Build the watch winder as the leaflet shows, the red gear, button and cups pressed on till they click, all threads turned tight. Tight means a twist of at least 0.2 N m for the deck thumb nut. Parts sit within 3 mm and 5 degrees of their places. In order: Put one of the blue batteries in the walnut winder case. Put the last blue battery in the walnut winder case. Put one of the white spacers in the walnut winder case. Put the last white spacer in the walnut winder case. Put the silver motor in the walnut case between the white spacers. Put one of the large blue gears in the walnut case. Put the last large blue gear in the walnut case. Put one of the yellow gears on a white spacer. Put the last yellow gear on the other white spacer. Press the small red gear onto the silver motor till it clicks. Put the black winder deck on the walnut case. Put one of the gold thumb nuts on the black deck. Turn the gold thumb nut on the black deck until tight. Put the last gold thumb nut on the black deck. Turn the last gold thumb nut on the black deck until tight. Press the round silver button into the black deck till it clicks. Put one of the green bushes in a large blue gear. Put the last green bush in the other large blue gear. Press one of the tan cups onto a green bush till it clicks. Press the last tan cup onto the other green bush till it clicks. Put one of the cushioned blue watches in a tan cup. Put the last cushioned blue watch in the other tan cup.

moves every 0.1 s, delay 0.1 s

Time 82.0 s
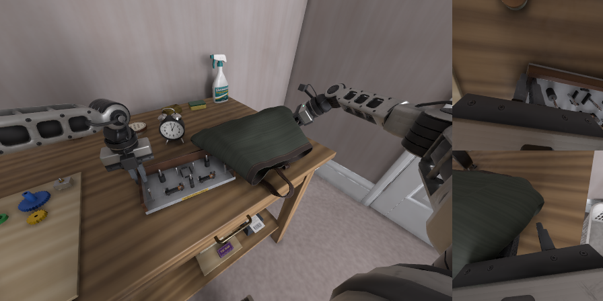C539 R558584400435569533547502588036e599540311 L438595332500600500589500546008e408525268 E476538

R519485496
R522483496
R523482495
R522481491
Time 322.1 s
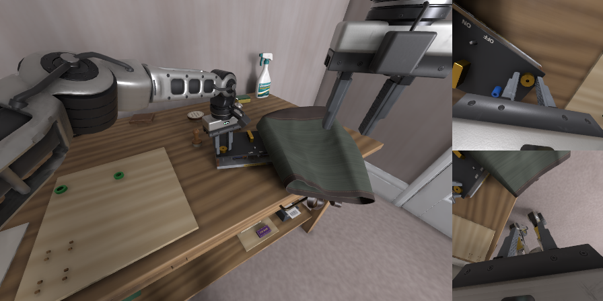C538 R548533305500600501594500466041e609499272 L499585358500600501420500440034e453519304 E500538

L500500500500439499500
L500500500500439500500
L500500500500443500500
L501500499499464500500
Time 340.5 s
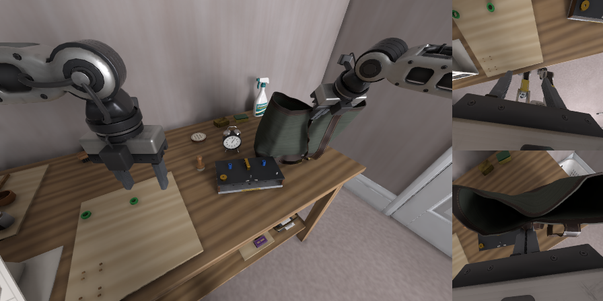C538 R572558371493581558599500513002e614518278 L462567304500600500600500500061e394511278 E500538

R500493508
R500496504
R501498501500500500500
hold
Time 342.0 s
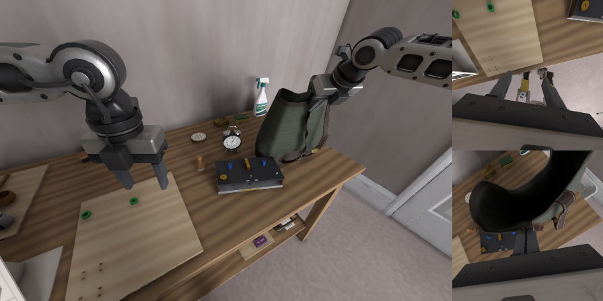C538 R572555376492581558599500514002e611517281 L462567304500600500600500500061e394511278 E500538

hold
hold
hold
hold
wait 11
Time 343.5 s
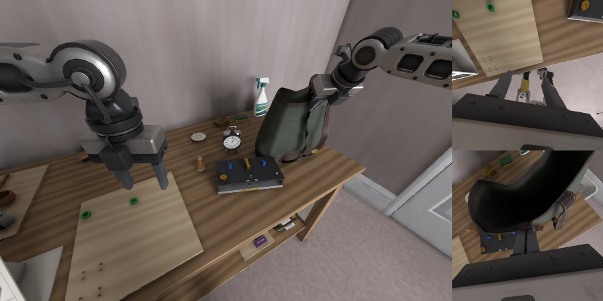C538 R572555376492581558599500514002e611517281 L462567304500600500600500500061e394511278 E500538

hold
hold
hold
hold
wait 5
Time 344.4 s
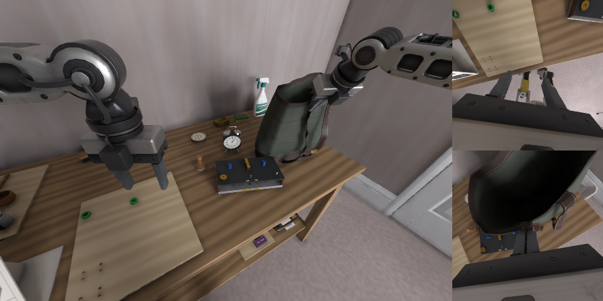C538 R572555376492581558599500514002e611517281 L462567304500600500600500500061e394511278 E500538

hold
hold
hold
hold
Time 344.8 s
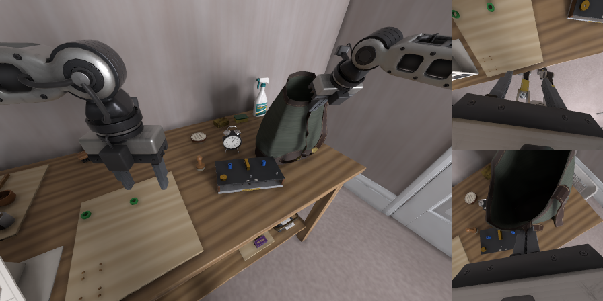C538 R572554376492581558599500514002e611517281 L462567304500600500600500500061e394511278 E500538

hold
hold
hold
hold
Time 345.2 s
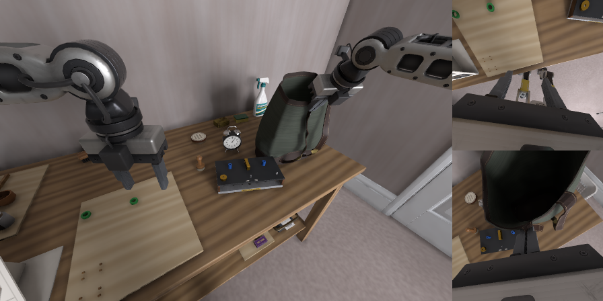C538 R572555376492581558599500514002e611517281 L462567304500600500600500500061e394511278 E500538

R499496504500498500500
R499493509
R497491513501497500500
R497487518502497500500
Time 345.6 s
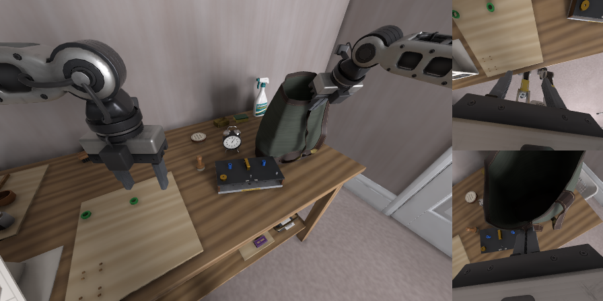C538 R572554377491582557599500516002e610517282 L462566304500600500600500500061e394511279 E500538

R496486519502496500500
R495484521503497500500
R495485519503497500500
R495485518502496501500
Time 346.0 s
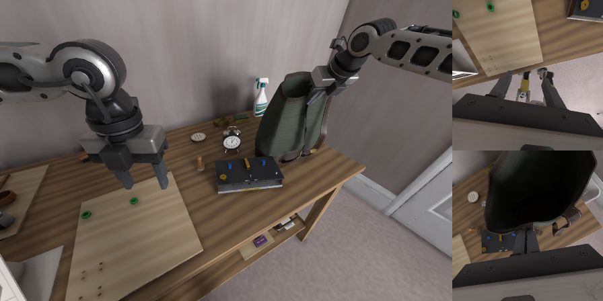C538 R571551384489582556598500520002e604516287 L461566304500600501600500500061e394511279 E500538

R496485517502497501500
R497485515502498500500e488494507
R497491509e490494506
R498492507e495495502
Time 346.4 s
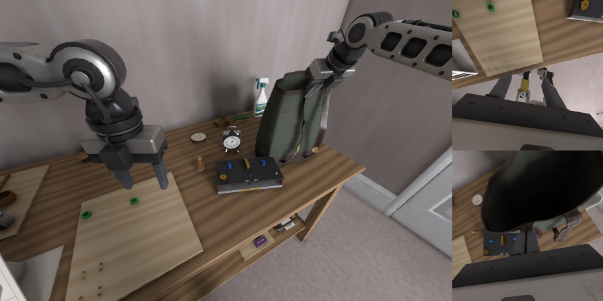C538 R570547389486582556597500524002e599516291 L461566304500600500600500500061e393511279 E500538

R497494505
hold
hold
hold
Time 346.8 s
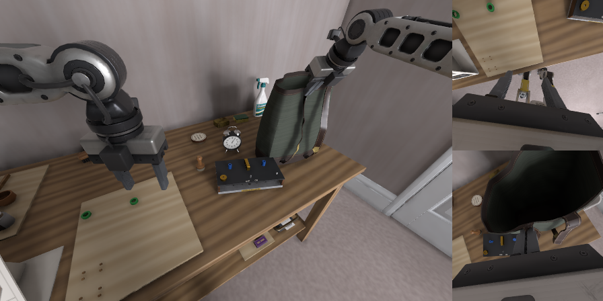C538 R571547390487582556597499524002e598515291 L462567304500600500600500500061e394511278 E500538

hold
hold
hold
hold
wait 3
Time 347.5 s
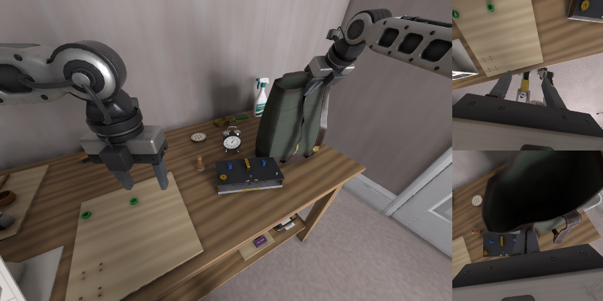C538 R570547390486582556597500524002e597515291 L461567304500600500600500500061e394511278 E500538

hold
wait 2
R498496500
hold
hold
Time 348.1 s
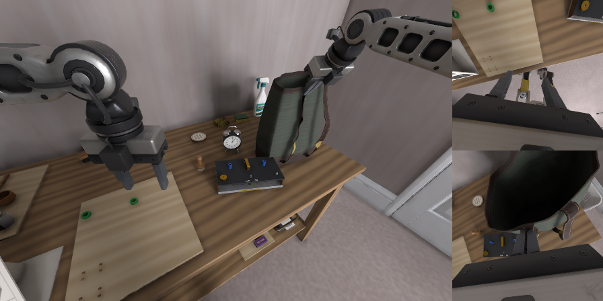C538 R570546390486581556597500524002e597515291 L462567304500600500600500500061e394511278 E500538

hold
hold
hold
hold
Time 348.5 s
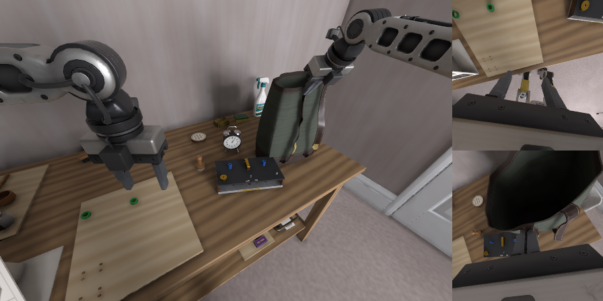C538 R570546390486581556597500524002e597515291 L462567304500600500600500500061e394511278 E500538

hold
hold
hold
hold
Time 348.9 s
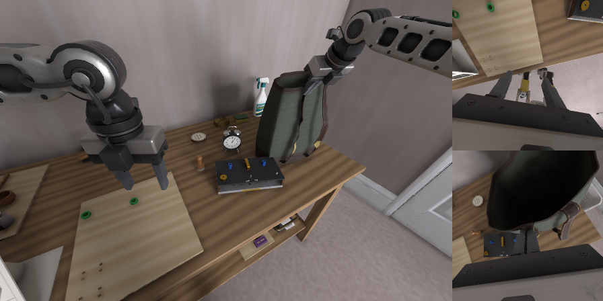C538 R570546390486581556597500524002e597515291 L462567304500600500600500500061e394511278 E500538

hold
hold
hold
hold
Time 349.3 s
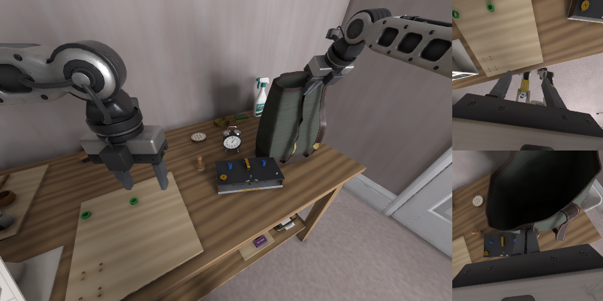C538 R570546390486581556597500524002e597515291 L462567304500600500600500500061e394511278 E500538

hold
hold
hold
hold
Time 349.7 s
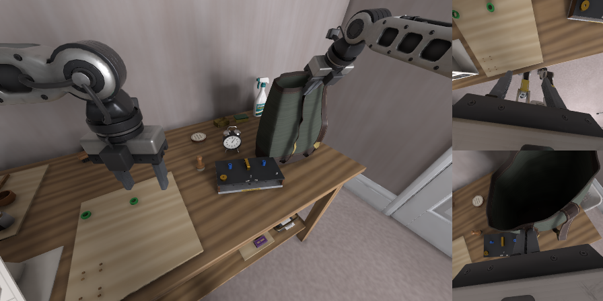C538 R570546390486581556597500524002e597515291 L462567304500600500600500500061e394511278 E500538

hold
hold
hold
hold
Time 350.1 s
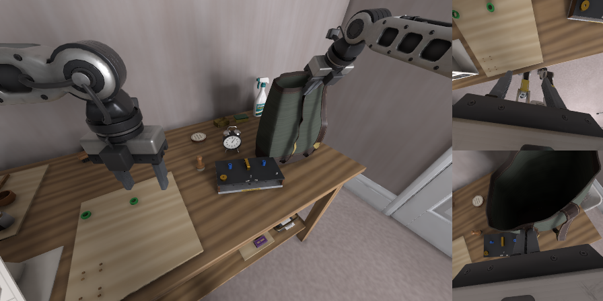C538 R570546390486581556597500524002e597515291 L462567304500600500600500500061e394511278 E500538

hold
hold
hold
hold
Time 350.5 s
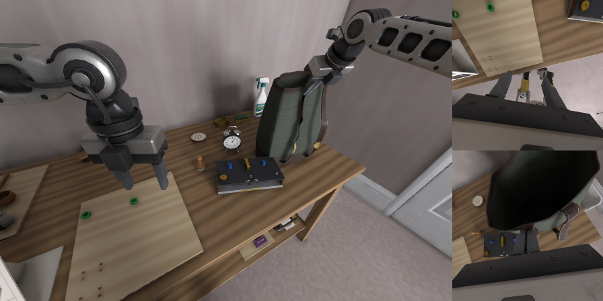C538 R570546390486581556597500524002e597515291 L462567304500600500600500500061e394511278 E500538

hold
R500494500
R500491501
R499488502
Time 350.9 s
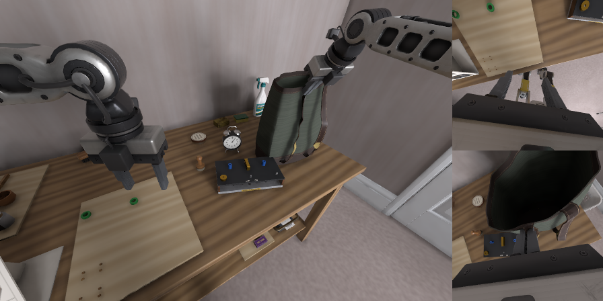C538 R570546391486581556597500524002e597515291 L462567304500600500600500500061e394511278 E500538

R499486502
R500487501
R500488501
hold
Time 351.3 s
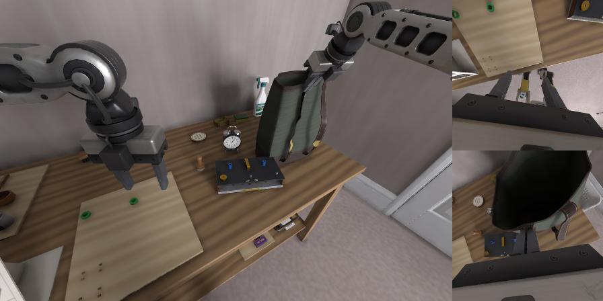C538 R570544391486582555597499525002e595514292 L462567304500600500600500500061e394511278 E500538

hold
hold
hold
hold
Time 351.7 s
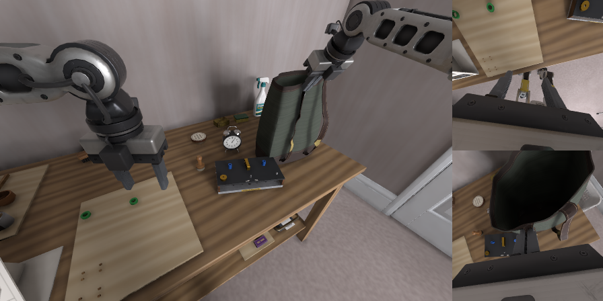C538 R570544392487582555597499525002e594514293 L462567304500600500600500500061e394511278 E500538

hold
hold
hold
hold
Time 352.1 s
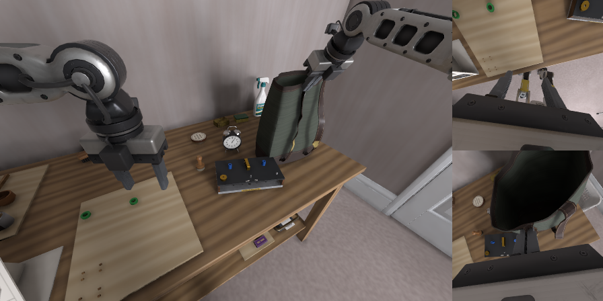C538 R570544392487582555597499525002e594514293 L462567304500600500600500500061e394511278 E500538

hold
hold
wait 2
R501494498
R500498499
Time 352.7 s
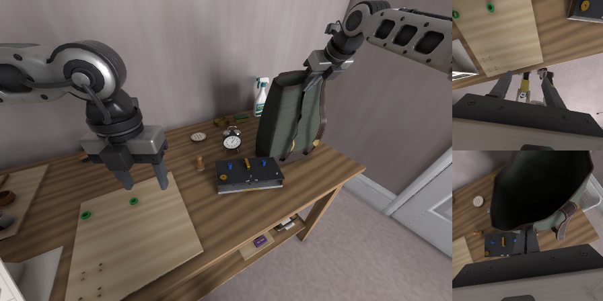C538 R570544392487582555597499525002e594514293 L462567304500600500600500500061e394511278 E500538

R500503499
R500506499
R500506499
R500505500
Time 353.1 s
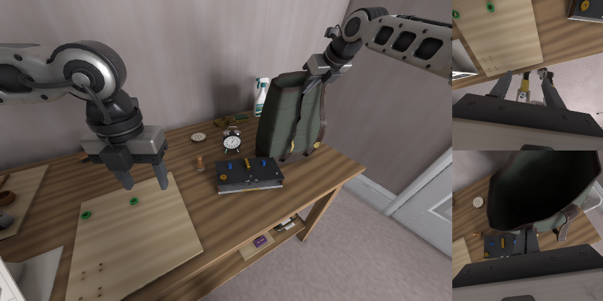C538 R570546392486581557597500524002e595515293 L462567304500600500600500500061e394511278 E500538

R500505500
R500504499
R500503499
R500502499
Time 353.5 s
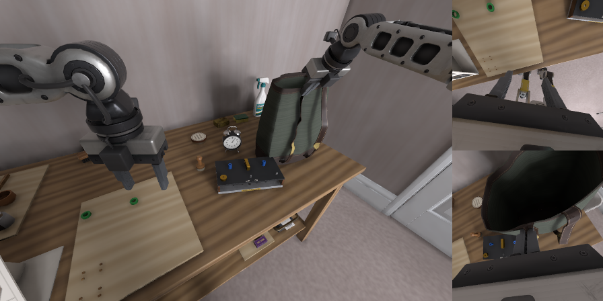C538 R570548393486581557597500524002e596516293 L462567304500600500600500500061e394511278 E500538

hold
hold
hold
hold
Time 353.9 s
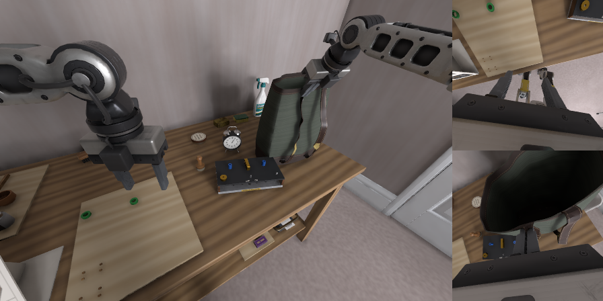C538 R570548392486581557597500524002e596517293 L462567304500600500600500500061e394511278 E500538

R499500500
hold
hold
hold
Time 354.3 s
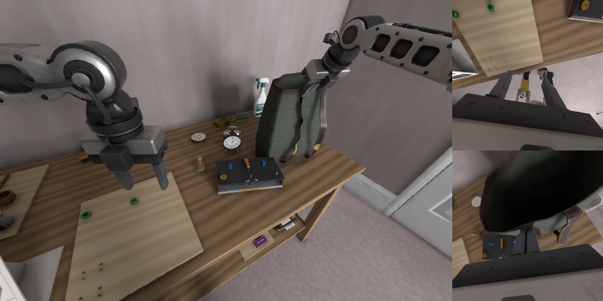C538 R570549392486581557597500524002e596517293 L462567304500600500600500500061e394511278 E500538

hold
hold
hold
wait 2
R499500500500500500540
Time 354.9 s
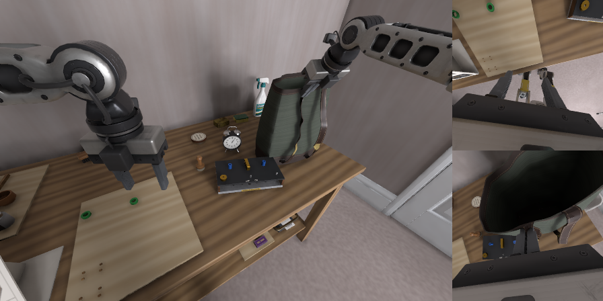C538 R570549393486581557597500524002e596517293 L462567304500600500600500500061e394511278 E500538

R499500500500500500540
R500500500500500500526
hold
hold
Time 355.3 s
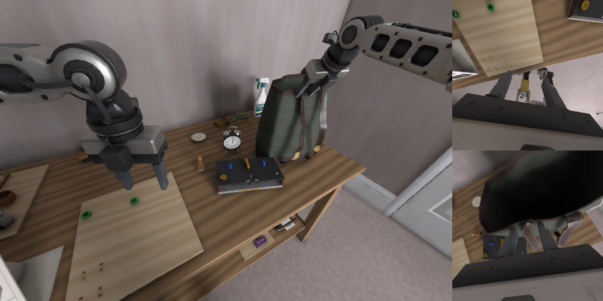C538 R569549393486581557597500524045e596517293 L462567304500600500600500500061e394511278 E500538

hold
hold
hold
hold
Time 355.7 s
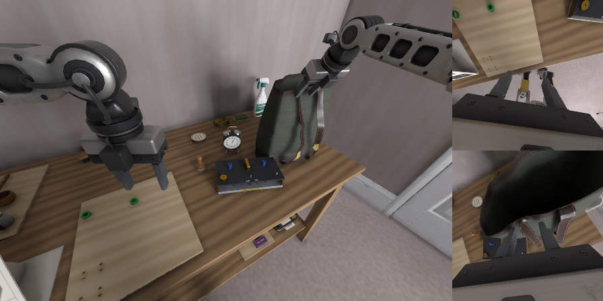C538 R570549393486581557597500524046e596517293 L462567304500600500600500500061e394511278 E500538

hold
hold
hold
hold
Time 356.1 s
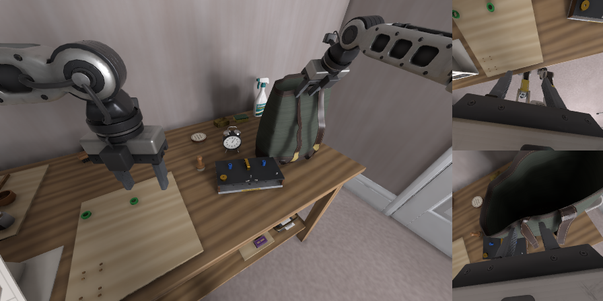C538 R570549393486581557597500524046e596517293 L462567304500600500600500500061e394511278 E500538

hold
hold
hold
hold
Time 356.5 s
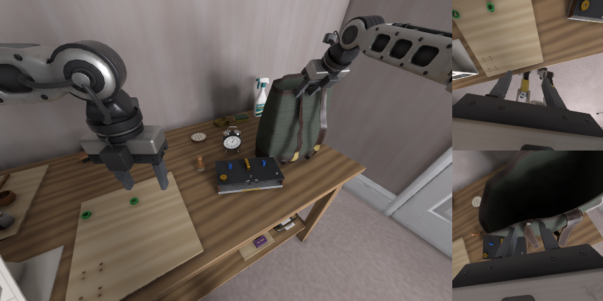C538 R570549393486581557597500524046e596517293 L462567304500600500600500500061e394511278 E500538

hold
hold
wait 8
R502495493
R504491486
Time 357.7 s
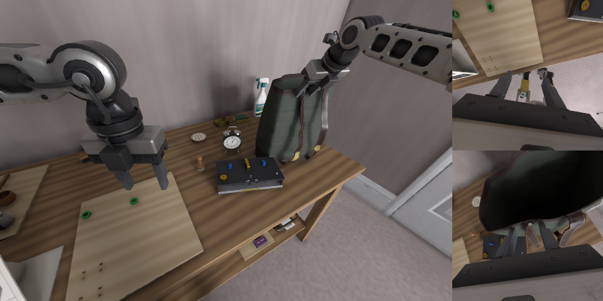C538 R570549393486581557597500524046e596517293 L462567304500600500600500500061e394511278 E500538

R505487479
R504486475
R502488471499500500500e520491480
R499492466496501500500e517490481
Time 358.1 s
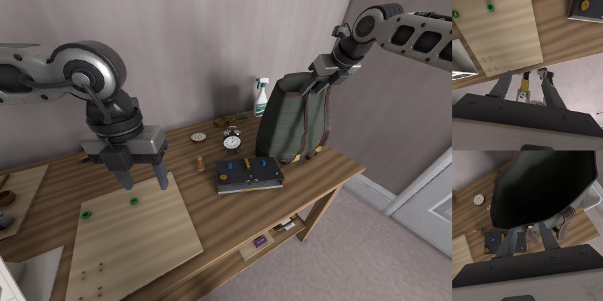C538 R571544384486581557597500524046e603515287 L462567304500600500600500500061e394511278 E500538

R492500458492503499500
R485507452489504499497
R482511448487505498500
R480513447486505498500e506495491
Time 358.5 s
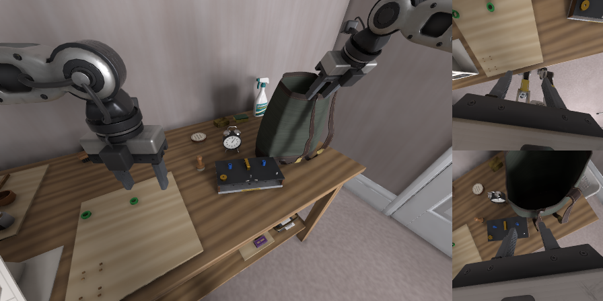C538 R568543367489586550598501521043e610511279 L462567304500600500600500500061e394511278 E500538

R479514448486505499500e504494492
R479515448486505499500e503495494
R479515447486504499500e501495496
R479514447486504499497
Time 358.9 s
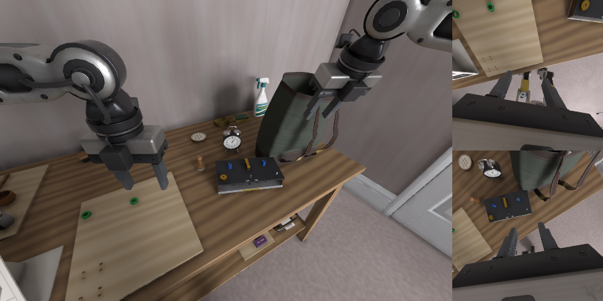C538 R560549344494594533599502513043e613509276 L462567304500600500600500500061e394511278 E500538

R479514447486505498500
R478514447487505498500
R478513448487505499500
R480512451487505499500e495495504
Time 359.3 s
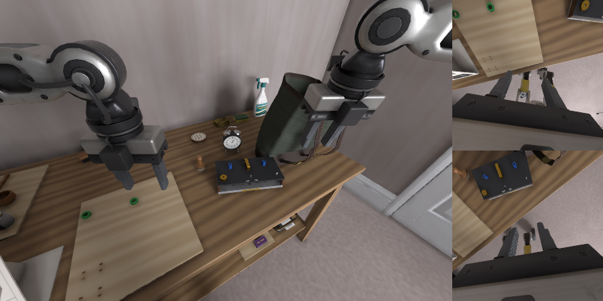C538 R551555322498599515600501506040e612508275 L462567304500600500600500500061e394511278 E500538

R485509463490503499500e494494504
R489506476493502500500
R494503488
hold
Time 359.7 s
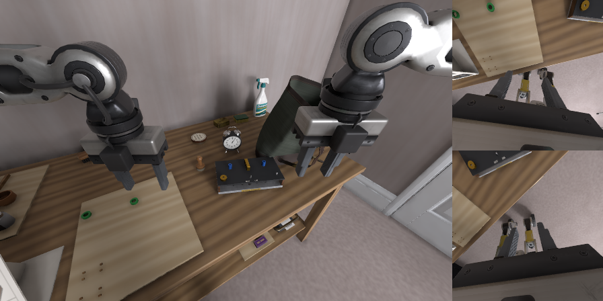C538 R544559306500600501600500500040e611507276 L462567304500600500600500500061e394511279 E500538

hold
hold
hold
hold
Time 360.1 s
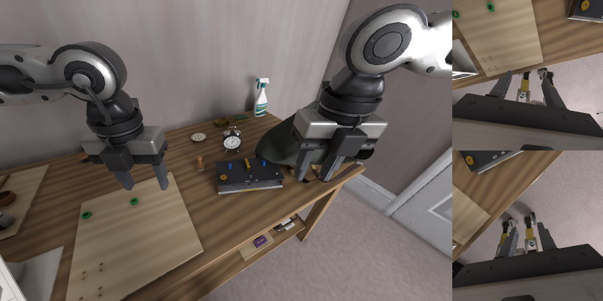C538 R544559304500600500600500500040e610507276 L462567304500600500600500500061e394511278 E500538

hold
hold
hold
hold
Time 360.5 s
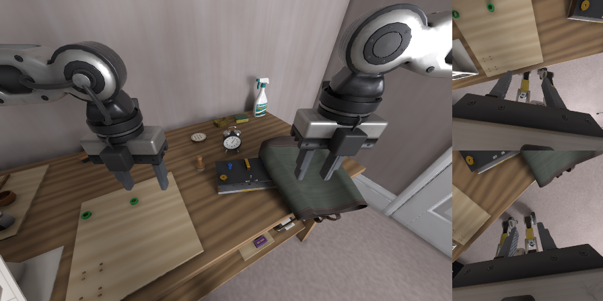C538 R544559305500600500600500500040e610507276 L462567304500600500600500500061e394511278 E500538

hold
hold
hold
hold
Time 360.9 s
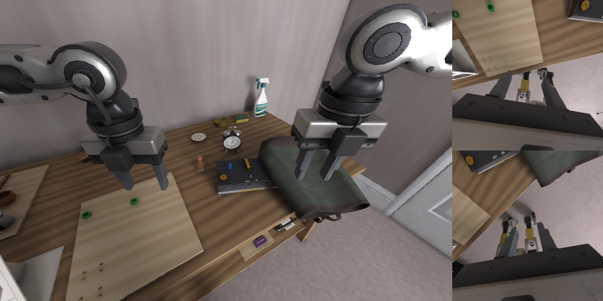C538 R544559305500600500600500500040e610507276 L462567304500600500600500500061e394511278 E500538

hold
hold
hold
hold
